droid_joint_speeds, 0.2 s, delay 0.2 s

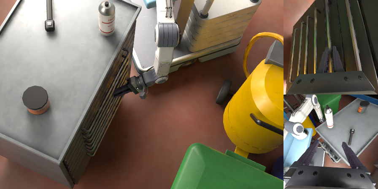R joints 1 7 93 47 91 90, 618 -11 535, -12 73 -67, 99 0 -17, 80. L joints 71 76 101 104 63 72, 617 526 35, 89 -6 -44, 39 -38 84, 12. Torso joints 695. Camera 856 1172 1999, -18 -29 -94, -93 35 7

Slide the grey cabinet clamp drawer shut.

[0.01, 0.00, 0.00, 0.00, 0.00, 0.00, 0.00, 0.01, 0.00, -0.03, -0.06, -0.01, 0.05, 0.65, 0.000]
